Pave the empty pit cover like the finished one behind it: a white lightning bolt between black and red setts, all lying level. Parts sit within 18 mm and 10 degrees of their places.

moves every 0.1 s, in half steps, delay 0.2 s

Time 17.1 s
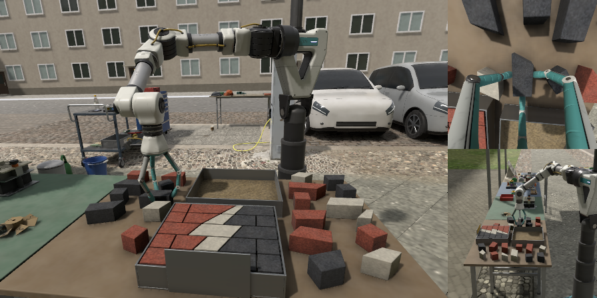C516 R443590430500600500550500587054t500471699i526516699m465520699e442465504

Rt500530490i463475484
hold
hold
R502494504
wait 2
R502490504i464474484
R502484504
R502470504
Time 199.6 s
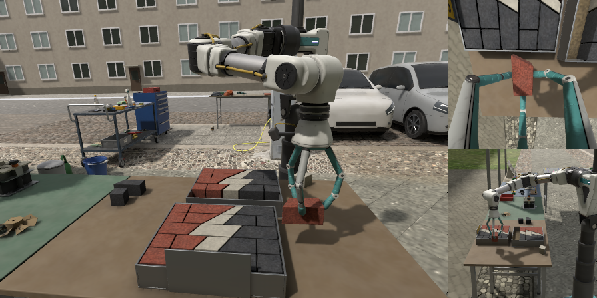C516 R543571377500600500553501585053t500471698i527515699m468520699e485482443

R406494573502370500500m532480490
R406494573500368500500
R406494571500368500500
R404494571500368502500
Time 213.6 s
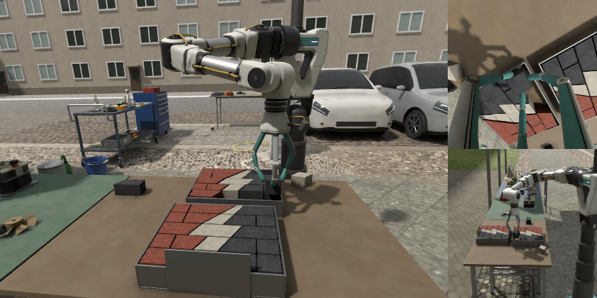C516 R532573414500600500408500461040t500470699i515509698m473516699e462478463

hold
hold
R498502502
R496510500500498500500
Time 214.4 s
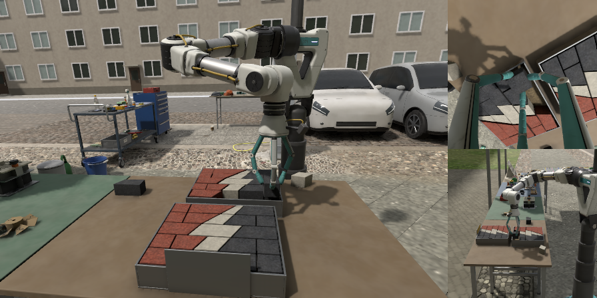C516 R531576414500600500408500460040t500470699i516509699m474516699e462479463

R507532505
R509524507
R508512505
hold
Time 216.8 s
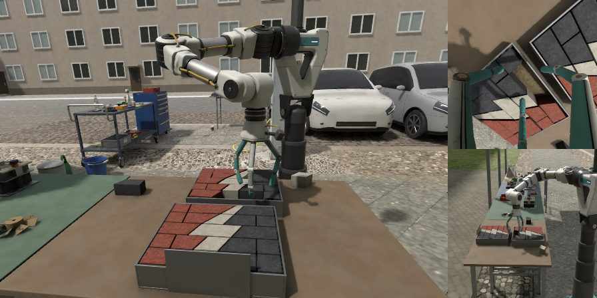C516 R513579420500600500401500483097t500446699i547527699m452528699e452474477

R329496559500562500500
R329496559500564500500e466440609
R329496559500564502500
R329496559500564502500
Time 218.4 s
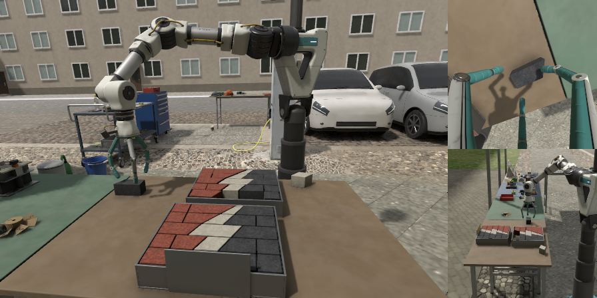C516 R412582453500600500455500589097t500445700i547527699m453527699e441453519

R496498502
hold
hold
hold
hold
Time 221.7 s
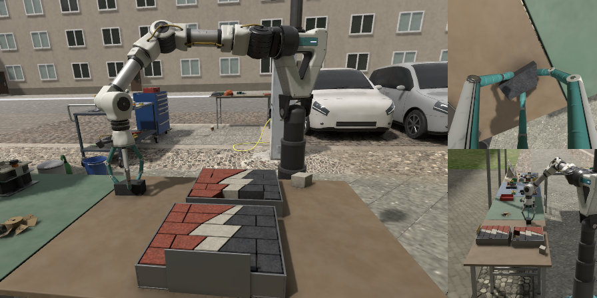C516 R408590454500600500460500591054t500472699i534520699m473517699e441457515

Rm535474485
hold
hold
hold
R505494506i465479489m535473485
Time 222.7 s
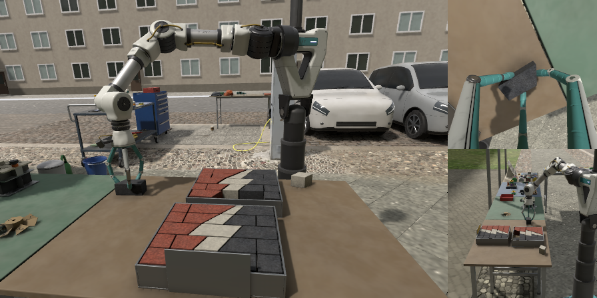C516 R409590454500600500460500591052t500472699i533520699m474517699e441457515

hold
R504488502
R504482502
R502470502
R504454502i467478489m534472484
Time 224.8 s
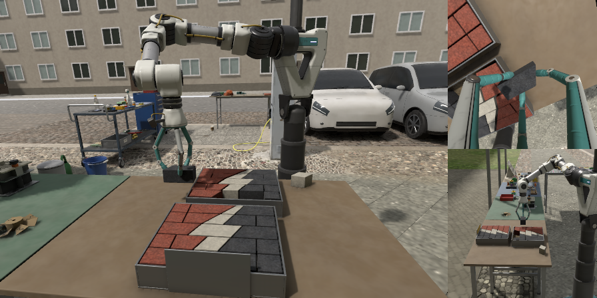C516 R464571434500600500461500592052t500471699i532519699m473515699e442454507

R660494448
R658496448498502500500t499530490i470479490
R646500451
R631502458
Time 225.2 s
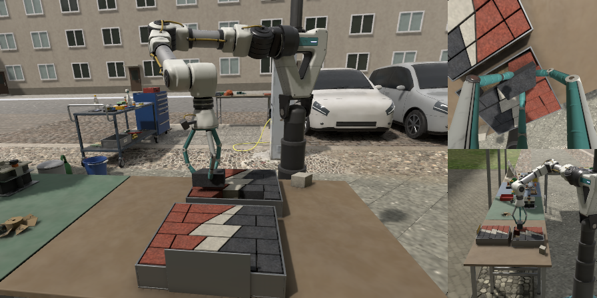C516 R489571425500600501461500592052t500471699i532519699m473515699e445464492

R602502469
R570500480t499531490i471479490
R539498490
R520496496
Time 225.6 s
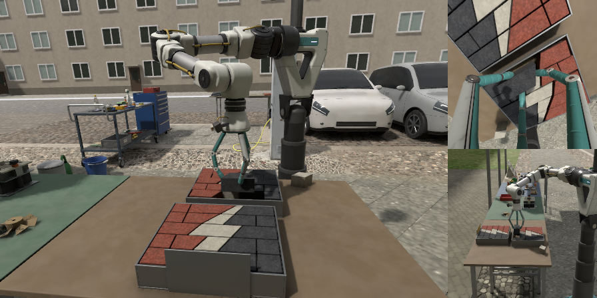C516 R509572418500600500462500592052t500471699i532519699m473515699e451473479

hold
hold
Rt499531490i472480491m535471483
hold
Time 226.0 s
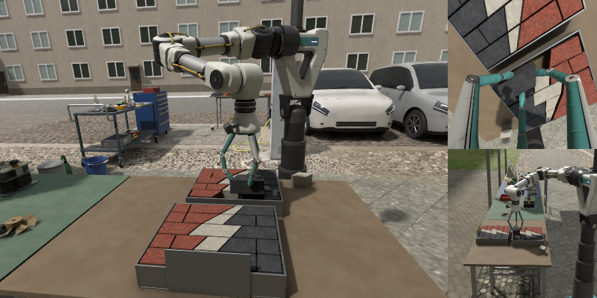C516 R512573417500600500462500592052t500471699i533518699m473515699e452474478

hold
R500494504t499530490
R498496504
hold
Rt499531490i473480491
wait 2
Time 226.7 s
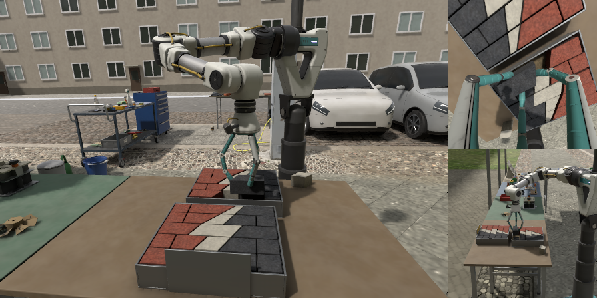C516 R512573417500600500462500592052t500471699i533518699m473515699e452474478

R501500506500502500500
R499508508500504500500
R499522508t499530490i474481491m534470483
R499530506
R502536504
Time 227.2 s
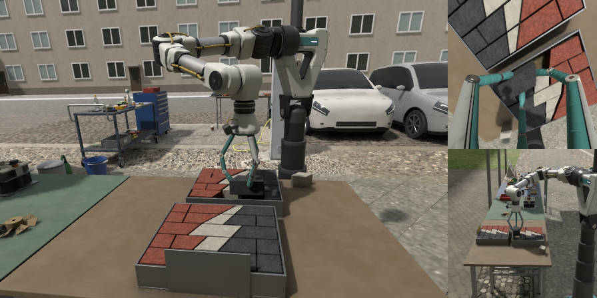C516 R512574418500600500463500593052t500471699i533518699m473515699e452475478

R506536503t499531490i474482492
R510528505
R512520505
R512510505
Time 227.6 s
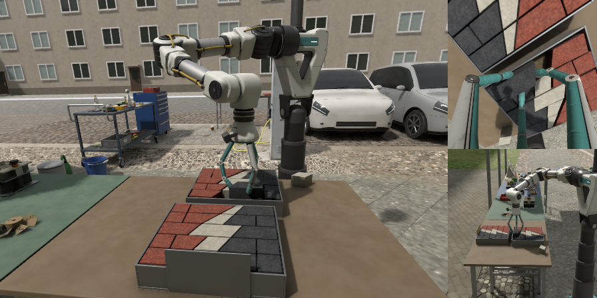C516 R512580418500600500464500593053t500470699i533518699m473514699e452476477

hold
Rt499531490i475482492m535470483
hold
hold
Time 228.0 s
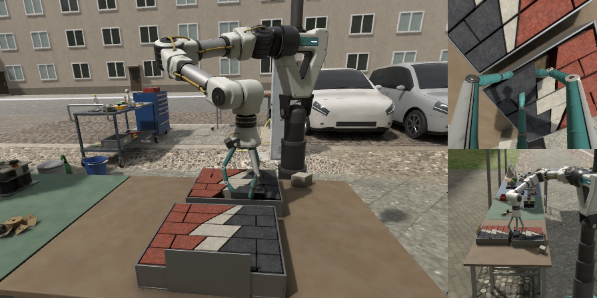C516 R513583418500600500464500593053t500470699i533518699m473514699e453478476

R502498504t499516496i487491497m518484493
Rt500501500i499500500m500500501
Rt500499500i501501500m499500500
R500494504t500499500i501501500m498501500
R500490504t500500499i502501500m497501500
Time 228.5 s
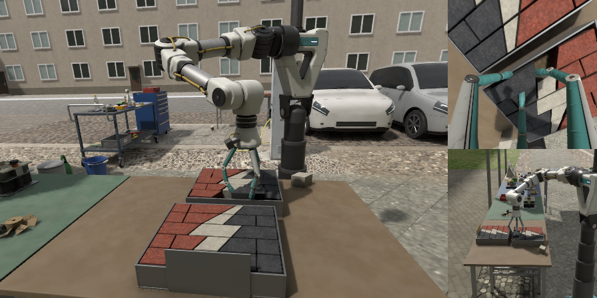C516 R513583418500600500464500593055t500467699i534518699m473515699e453478476

R500482502t500498500i503501500m496502500
R502474502t500491500i506504500m491506500
R502466502t500491501i504503501m493505501
R502468502i501502501m495504501
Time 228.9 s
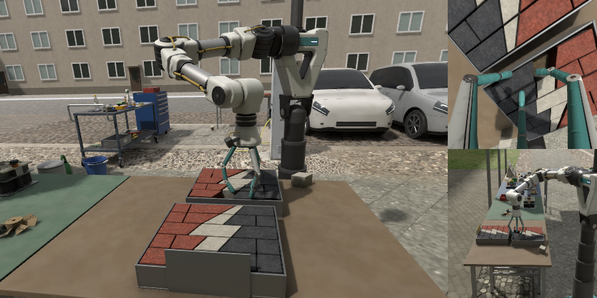C516 R513581418500600500464500593062t500465699i537520699m469517699e453477476

R502474504i498500500
R502484502t500499500
R502490502m500501500
Ri499500500
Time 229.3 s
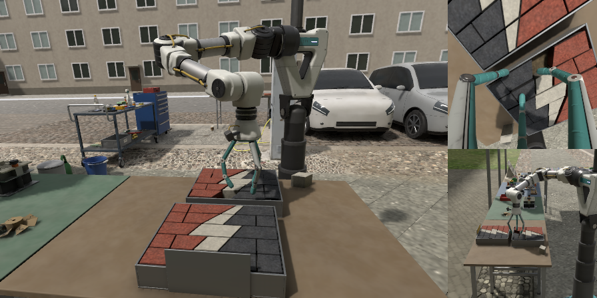C516 R513578418500600500464500593072t500458700i538522699m463521700e452476477

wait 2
Rt500501500
Rt500512504i494497504m505497504
Rt500548505i482493510m515490509
Rt500580496i471489512m529482512
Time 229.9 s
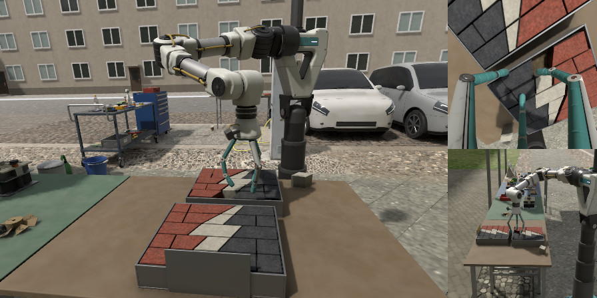C516 R513577418500600500464500593072t500458700i537521699m464521700e452476477

Rt500599474i465487508m530481508
Rt500574469m521487503
Ri486494500m510494500
Rt500508494i498499500m506497500
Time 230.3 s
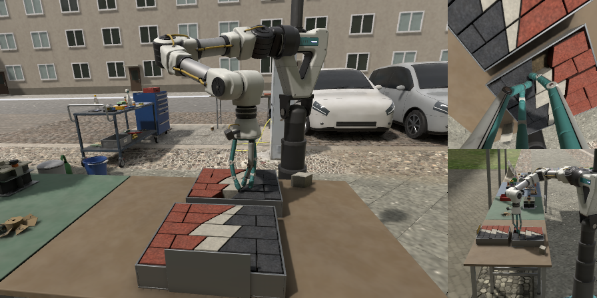C516 R513577418500600500464500593038t500554690i506511713m491504713e452476477

Rt500494504i499498496m508497495
Rt500470517i500496481m503501480
Rt500441524i505496454m493507454
Rt500440518i512500441m484512444
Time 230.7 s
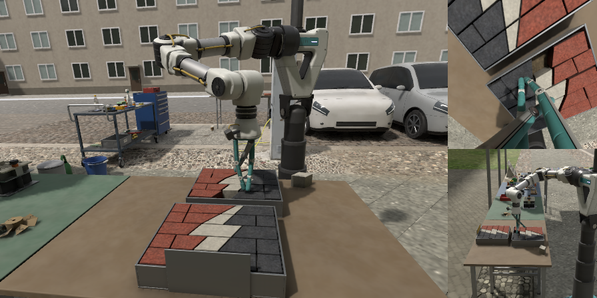C516 R513577418500600500464500593044t500574677i501509712m498498712e452476477

Rt500458507i513501457m484513456
Rt500474505i506504478m491510477
Rt500490501i505504495m497504492
Rt500494501i503501495
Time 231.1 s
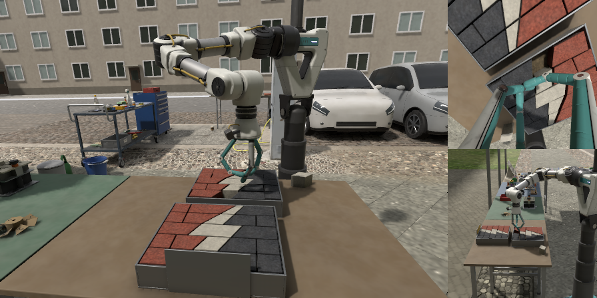C516 R513577418500600500464500593012t500514698i510505655m489504654e452476477

hold
R496498504500490502500
R488500505500478502500i500500499
R472502506500452500500
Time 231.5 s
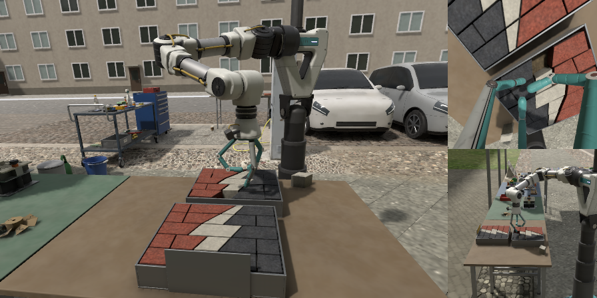C516 R513577418500600500463500593009t500501700i514508647m486508646e452476477

R457504508500428500500
R441504509500404500500
R433506512500388500500
R433506512500386500500
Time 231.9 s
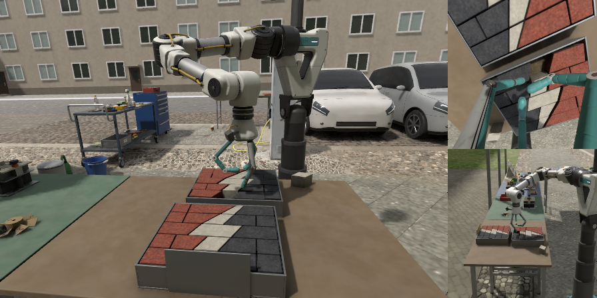C516 R508578419500600500440500580009t500501700i514508646m486508646e451474480

R439506511500392500500
R453504508500416500500
R466502507500440500500
R482500506500466500500
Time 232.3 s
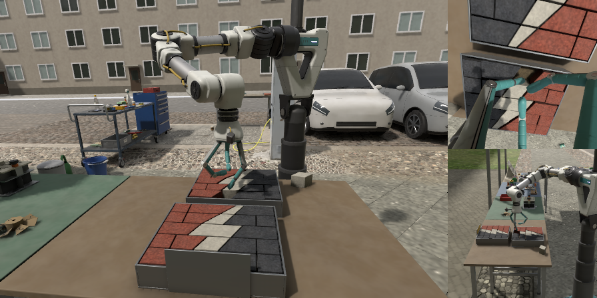C516 R499579420500600500408500539009t500501700i514508646m486508646e448471484

hold
hold
hold
hold
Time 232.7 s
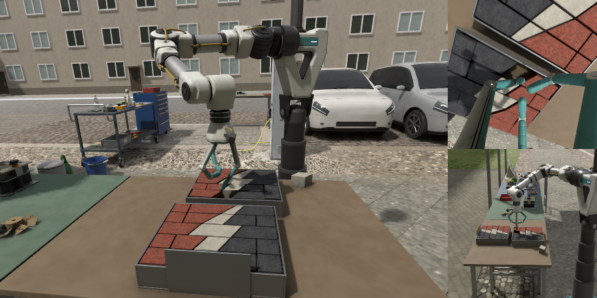C516 R495580421500600500401500513009t500501700i514508646m486508646e447469486

R502502502
R502506502498498500500
R502516502
R502522502
R502528504500500500500
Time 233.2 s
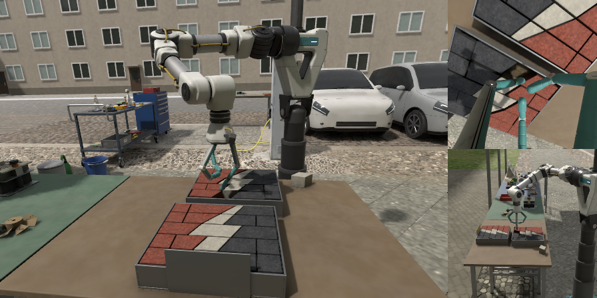C516 R495580421500600500401500512009t500501700i514508646m486508646e447470486

R502528504
R502530504
R502528502
R500524502
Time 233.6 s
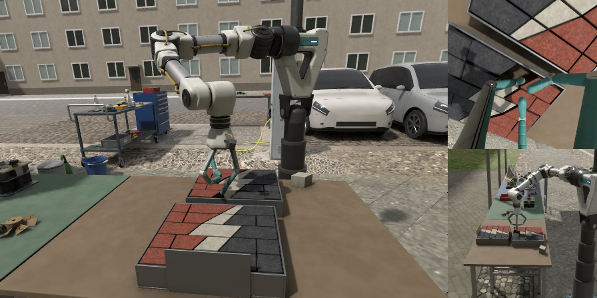C516 R495585421500600500401500512009t500501700i514508646m486508646e448471485

R500518502
R494510503
R490504503
R486500503
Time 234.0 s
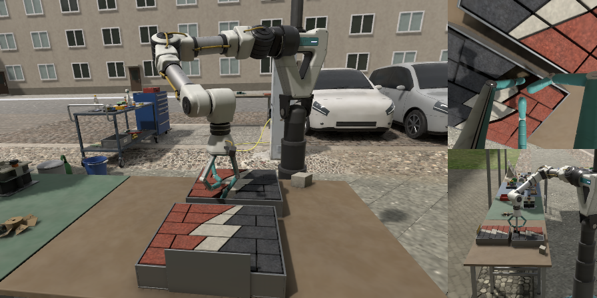C516 R494589421500600500401500512009t500501700i514508646m486508646e449473484

R486498505
R488496505
R490496505
Rt500501499
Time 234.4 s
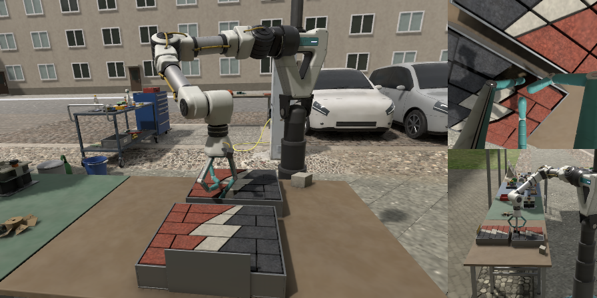C516 R492590421500600500401500512009t500500700i514508646m486508646e448472485

hold
R504494502
R510490501t500502499
R512478501t500502499
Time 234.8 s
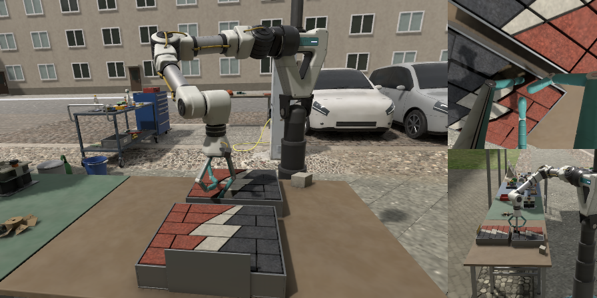C516 R491590421500600500401500512010t500499700i514508646m486508646e448472485

R508464501
R504444502
R504434502
R502444504t500499500
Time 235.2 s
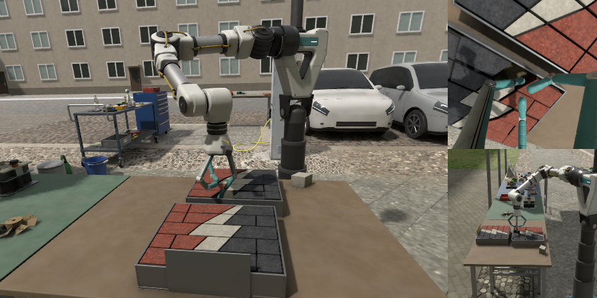C516 R492586421500600500401500512009t500501699i514508646m486508646e448470486

R502464504
hold
R502492502
hold
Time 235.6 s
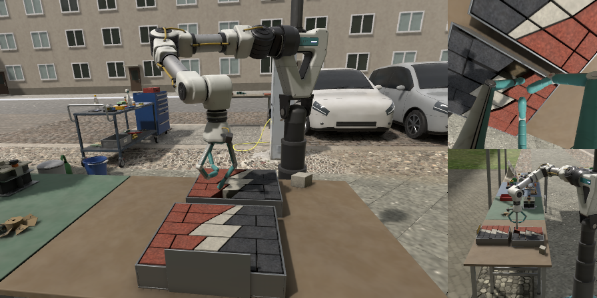C516 R492579421500600500401500512009t500500699i514508646m486508646e447468488

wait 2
Rt500500501
Rt500486505i505503515m495503515
Rt500455508i524514540m476514540
Rt500430505i552530550m449530550
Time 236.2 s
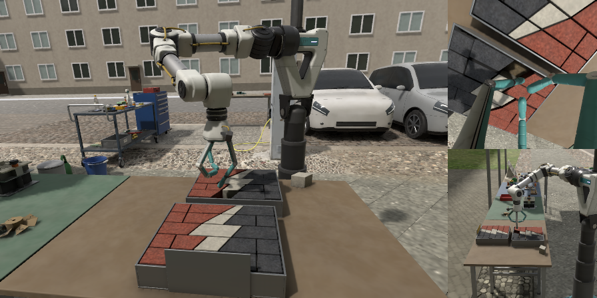C516 R492578421500600500401500512009t500499700i514508647m486508647e447468488

Rt500428497i561535535m439535535
Rt500448491
Rt500474493i519511501m480511501
hold
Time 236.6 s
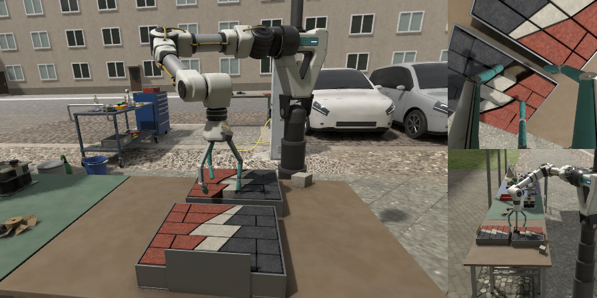C516 R492578421500600500401500512153t500420705i573542700m427542700e447468488

Rm499501500
Rt500503500i497499500m503499500
R507498505t500509500i492496500m508496500
R515498509500496500500t500512500i490494500m510494500
R527498516500492500500t500512500i490494500m510494500
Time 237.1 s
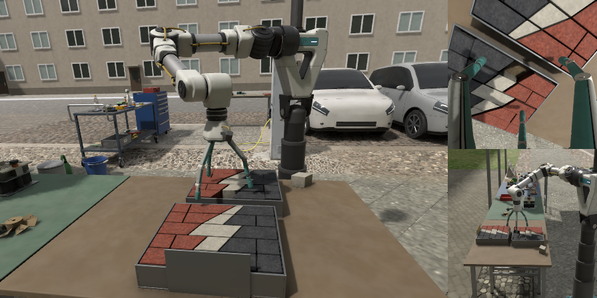C516 R492578421500600500401500512175t500405699i583547700m417548700e447468488

R540500523500488500500t500512500i490494500m510494500
R553500531500486500500t500512500i490494500m510494500
R561500535500484500500t500512500i490494500m510494500
R566500538500482500500t500512500i490494500m510494500
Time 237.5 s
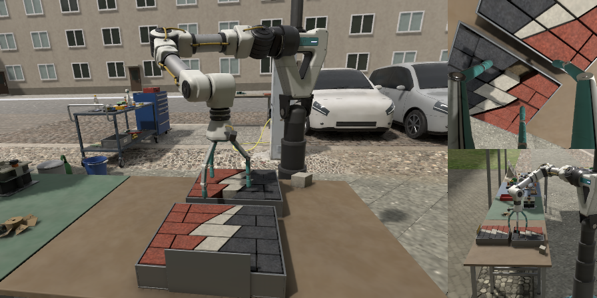C516 R496579423500600500400500508144t500423700i568539700m432539700e447469487

R568502538500480500500t500512500i490494500m510494500
R568502540500480500500t500512500i490494500m510494500
R568502540500480500500t500512500i490494500m510494500
R568502540500482500500t500505500i490495500m510494500
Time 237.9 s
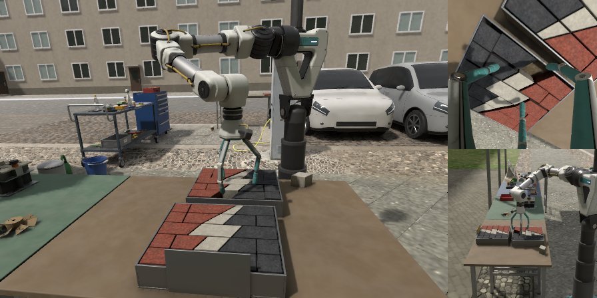C516 R505579428500600500400500499117t500436700i557533700m443533700e448470485

R570502540500482500500t500505500i496498500m504498500
R570502538500482500500t500501500
R568500538500480500500t500507500i494496500m506497500
R568500538500480500500t500501500i498499500m502499500
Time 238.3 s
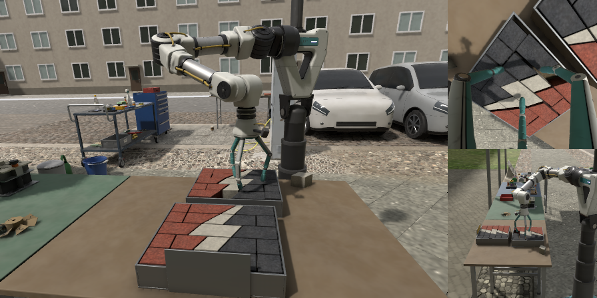C516 R516580434500600500401500489093t500447700i545526700m454526700e449473482

R568502540500480500500t500506499i492495499m508495499
R570502540500480500500t500498500i502501500m499501500
R570502540500480500500m498501500
R568502540500482500500
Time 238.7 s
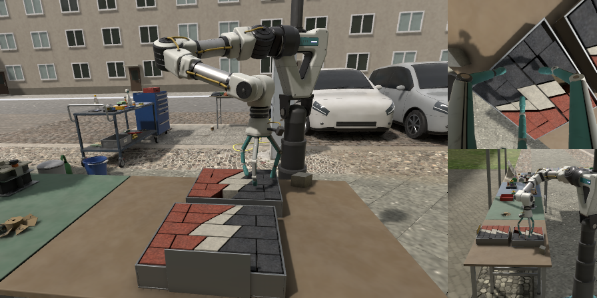C516 R526580440500600500402500478085t500451699i542524699m458524700e452478478

R568502538500482500500
R568502538500482500500e529530465
R570502538500480500500
R570502540500480500500
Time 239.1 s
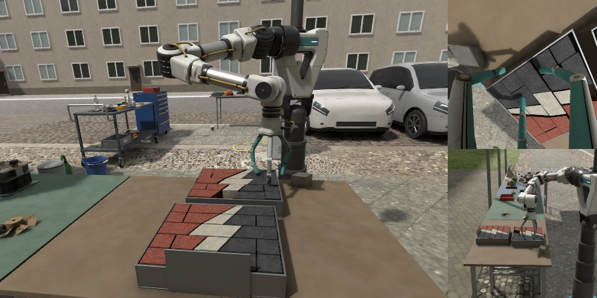C516 R538581446500600500406500467088t500449700i544525700m456525700e458486471

R568502540500480500500
R568502540500480500500
R568502540500482500500
R570502538500480500500
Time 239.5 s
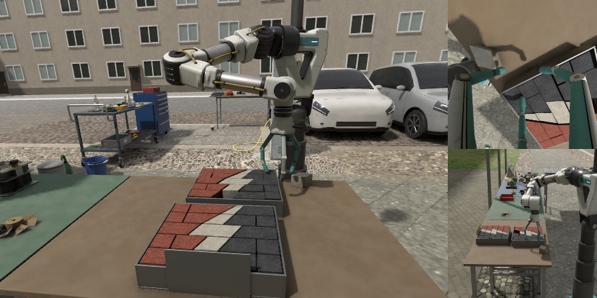C516 R549582452500600500410500457088t500449700i544525700m456525700e464492465

R568500538500482500500
R563500537500482500500
R555500533500484500500
R542500526500488500500
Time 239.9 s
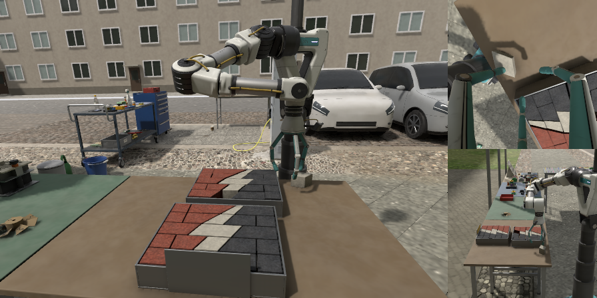C516 R559582458500600500415500448088t500449700i544525700m456525700e473499458

R530500519500492500500
R517500513
hold
R504498504500498500500
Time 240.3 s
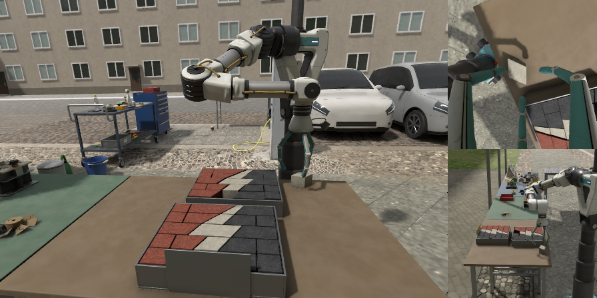C516 R566583461500600500418500442088t500449700i544525700m456525700e478503455

hold
hold
R502498502
hold
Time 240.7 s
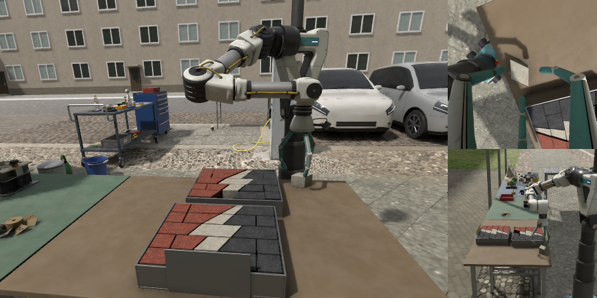C516 R566583462500600500419500441088t500449700i544525700m456525700e479503455

hold
R502500502
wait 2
R502516502t500505500i496498500m504498500
R502532500500498500500
R502540500t500505500i496498500m504498500
R502536500t500505500i496497500m504497500
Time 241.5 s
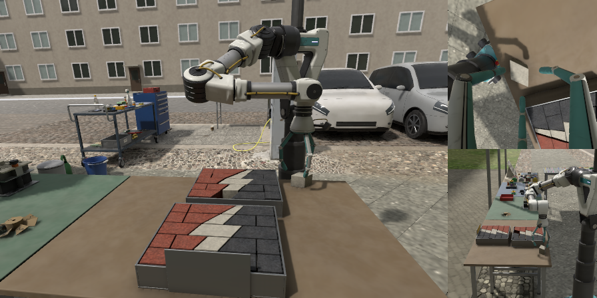C516 R567584462500600500419500441084t500452700i542524700m458524700e479503455

R502522502t500505500i496497500m504497500
Rt500505500i496497500m504497500
Rt500505500i495498500m505498500
Rt500500499i495498500m505498500
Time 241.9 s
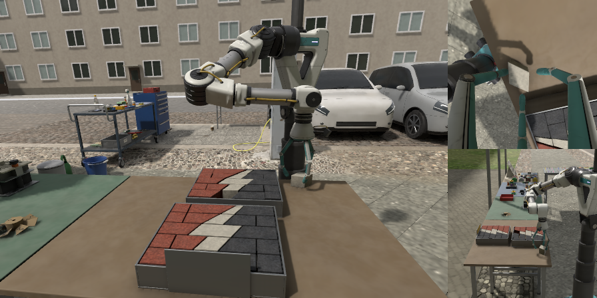C516 R567590461500600500420500441072t500458700i537521700m463521700e479505456

Rt500499500i495498500m505498500
Rt500499500i496497500m504497500
Ri496497500m504497500
Ri495497500m504497500
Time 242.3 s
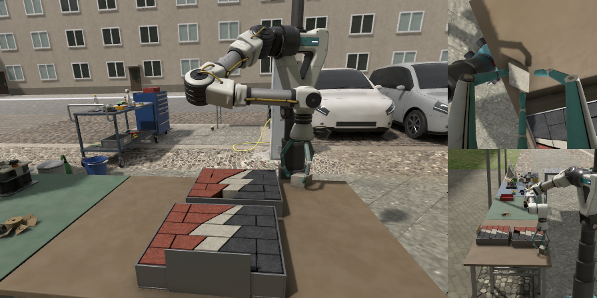C516 R567590461500600500420500441064t500458700i531518700m469518700e479505456

Ri495497500m505497500
Ri495497500m505497500
Ri495497500m505497500
Ri495497500m505497500
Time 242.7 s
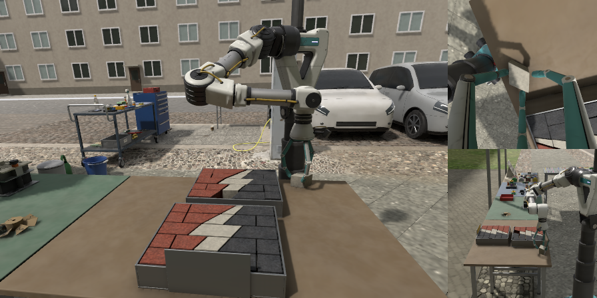C516 R567590461500600500420500441055t500459700i526515700m474515700e479505456

Ri495497500m505497500
Ri495497500m501500500
Ri499499500m502499500
Rt500508499i491495497m510495497
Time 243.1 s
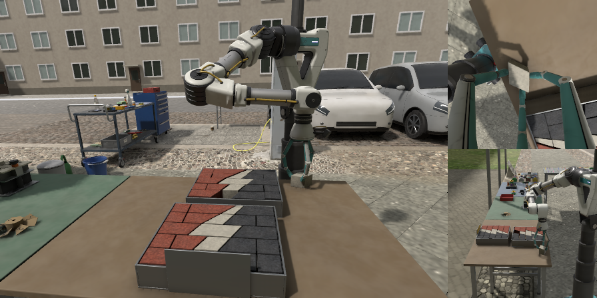C516 R567590461500600500420500441048t500458700i521512700m478513700e479505456

Rt500515498i483491494m518490494
Rt500520496i477487491m524487491
Rt500518496m522487492
Ri478486491
Ri478485491m521488492
